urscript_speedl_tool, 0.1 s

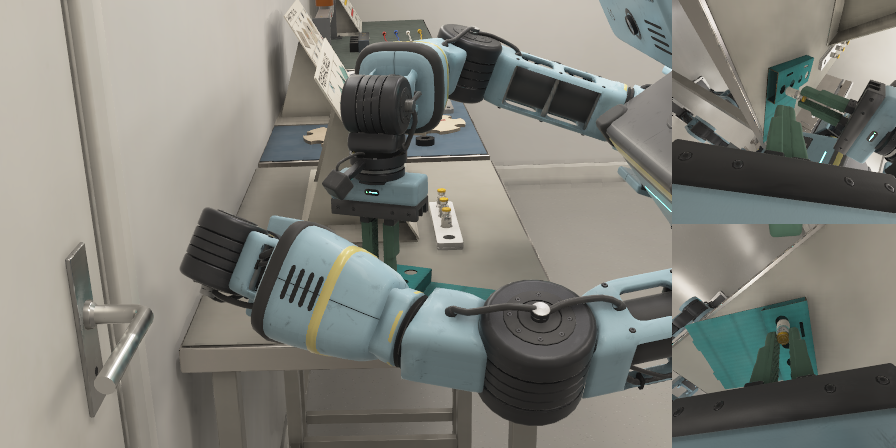R 38 430 1038, 0 100 1, -92 0 40, 13. L -24 419 955, 48 52 71, 28 -86 43, 0. Base. Camera 1341, -1 34 94, 100 4 0

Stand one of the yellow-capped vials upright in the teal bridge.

speedl(in_tool([0.000, 0.001, 0.004, 0.00, 0.00, 0.00]), a=5) # right
rq_move(235) # right
speedl(in_tool([0.000, 0.000, 0.000, 0.00, 0.00, 0.00]), a=5) # left
rq_move(255) # left
set_base([0.000, 0.000, 0.00])
